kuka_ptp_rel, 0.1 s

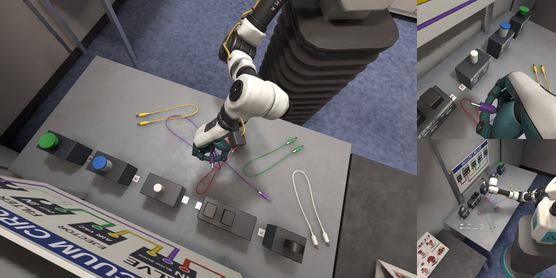R joints 16 34 107 6 -105 107, 465 -467 195, 43 15 -89, -14 -96 -23, 2, tips 19 34 106, 18 57 108, 7 45 63, -10 43 56, -22 42 51. Torso joints 449. Base. Camera 596 -486 718, -35 2 -94, 5 100 0

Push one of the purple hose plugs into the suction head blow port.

PTP_REL {A1 -1.46, A2 2.40, A3 0.83, A4 2.07, A5 0.39, A6 1.81}
GRIP(0.0)
